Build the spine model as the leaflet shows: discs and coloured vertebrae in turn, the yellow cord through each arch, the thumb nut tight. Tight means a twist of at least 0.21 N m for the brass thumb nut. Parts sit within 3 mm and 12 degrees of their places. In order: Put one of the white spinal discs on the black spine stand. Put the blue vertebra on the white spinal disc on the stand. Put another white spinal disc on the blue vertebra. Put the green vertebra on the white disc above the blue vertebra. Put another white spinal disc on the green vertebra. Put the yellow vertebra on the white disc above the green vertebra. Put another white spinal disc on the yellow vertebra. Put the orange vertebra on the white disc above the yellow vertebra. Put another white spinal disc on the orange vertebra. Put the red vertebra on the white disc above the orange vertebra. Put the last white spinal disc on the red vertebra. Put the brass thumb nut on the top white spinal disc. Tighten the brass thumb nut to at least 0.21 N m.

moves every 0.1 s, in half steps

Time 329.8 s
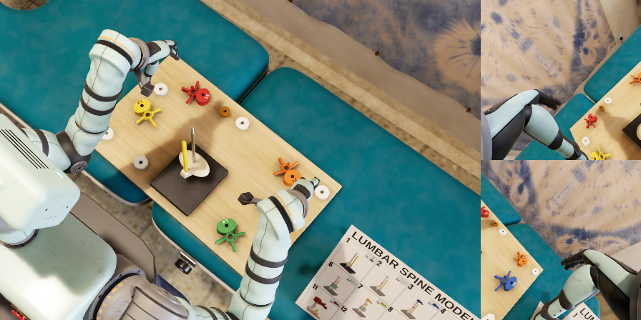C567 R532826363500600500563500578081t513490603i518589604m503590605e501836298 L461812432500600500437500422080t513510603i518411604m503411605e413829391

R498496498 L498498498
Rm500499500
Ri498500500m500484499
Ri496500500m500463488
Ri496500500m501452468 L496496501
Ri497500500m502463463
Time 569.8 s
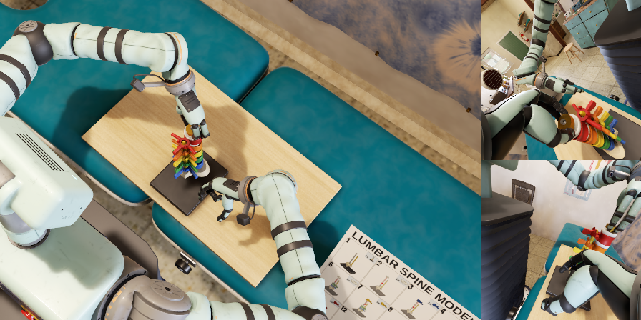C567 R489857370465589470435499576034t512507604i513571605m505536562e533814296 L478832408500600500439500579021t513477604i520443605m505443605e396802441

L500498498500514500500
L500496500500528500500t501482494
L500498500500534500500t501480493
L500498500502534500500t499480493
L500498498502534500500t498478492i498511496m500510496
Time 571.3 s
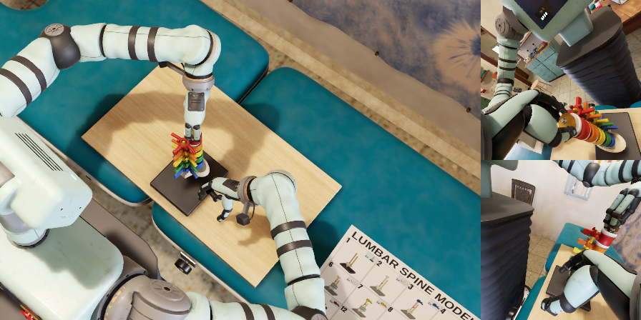C567 R489857370465589470435499576034t512507604i513571605m505536562e533814296 L479832408500600500500500600021t515477604i520442605m504445605e410797436

Lt496487496i499507498m501505498
Lt507499500i500501500m500501500
Lt507500500i499500500m500499500
Lt505500500i500499500m500498500
Lt503500499i500498500m500497500
Lt501501499i500498500m500497500
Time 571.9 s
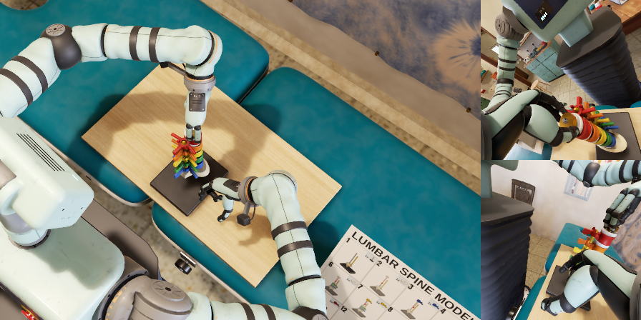C567 R489857370465589470435499576034t512507604i513571605m505536562e533814296 L479832408500600500500500600026t521480604i520440605m504443605e410797436

Lt501502499i500497500m499496500
Li500498500
Lt500502500i500501500m500498500
Lt496502501i500501500m501498500
Lt494502501i499500500
Lt493501501i500499500m501499500
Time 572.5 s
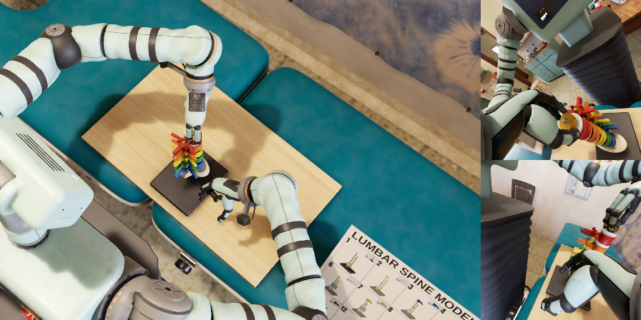C567 R489857370465589470435499576034t512507604i513571605m505536562e533814296 L479832407500600500500500600032t519483604i520439605m504439605e410797436

hold
Lt497500500i500499500
Lt498500500
L496498501500478500500
L492498502500436500500
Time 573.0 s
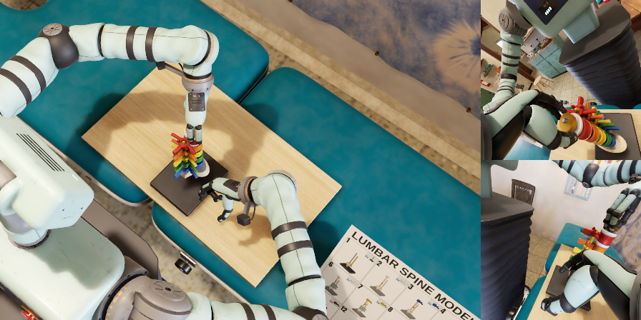C567 R489857370464589470435499576034t512507604i513571605m505536562e533814296 L479832408500600500487500599033t513484604i520438605m505438605e409798437

L488498502500406500500
L490498502500398498500
L496496499497422496500t500495500i500504500m501504500
L497496496498462498500
L500498498t500495500i500504500
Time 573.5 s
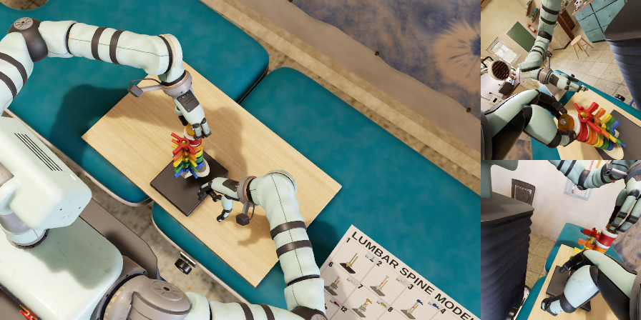C567 R489857370465589470435499576034t512507604i513571605m505536562e533814296 L478832408500600500430500571027t513480604i520440605m506440605e394801442

Lt500496500m500499500
Lt499500500i500500501m499500500
Lt500489497i499505499m499505499
Lt501479493i499510497m499510497
Lt502479493i499511497m500510497
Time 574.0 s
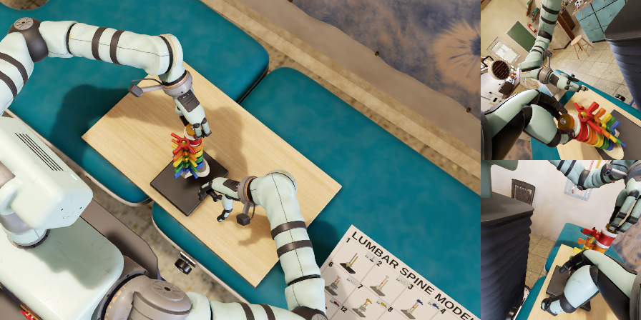C567 R489857370465589470435499576034t512507604i513571605m505536562e533814296 L478833408500600499430500571022t513477604i520442605m505442605e393801442

L498496498500508500500t502481494i499511497m500510497
L500496498500522500500t502481494
L500496500500532500500t502480493i498511497
L500496498500534500500t501479493
L498496498502534498500t500477492i498512497m500509497
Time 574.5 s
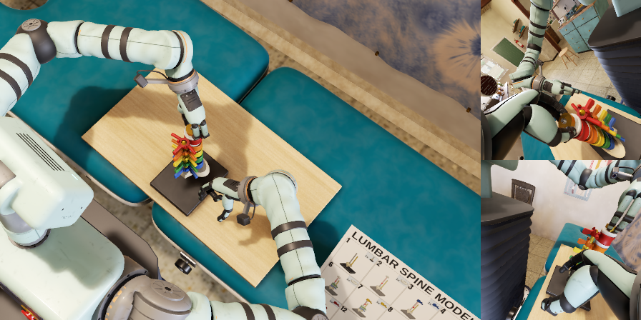C567 R489857370465589470435499576034t512507604i513571605m505536562e533814296 L478833408500600499449500586021t517477604i520442605m504444605e397800441

L498496498502534498500t498475490i499514496m500510496
L500498498500536500500t497473489i499515495m500511495
L500496498500536502500
L500496498500534500500t494474489m501509496
L499496496500536500500t492475489i498516495
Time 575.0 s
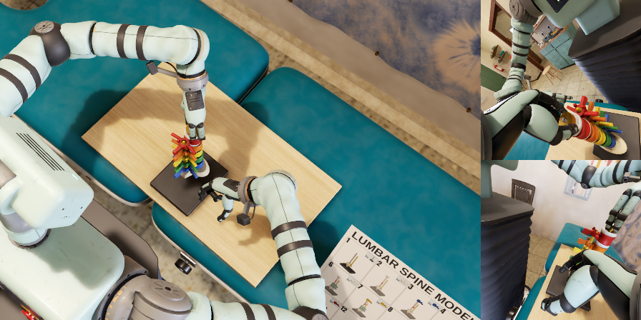C567 R489857370465589470435499576034t512507604i513571605m505536562e533814296 L479833408500600499479501598019t521476604i520441605m504446604e404799439

L497496496502528500500
L498496498502514500500t490474490
L498496498500504500500
Lt488474489
hold
Lt487474489
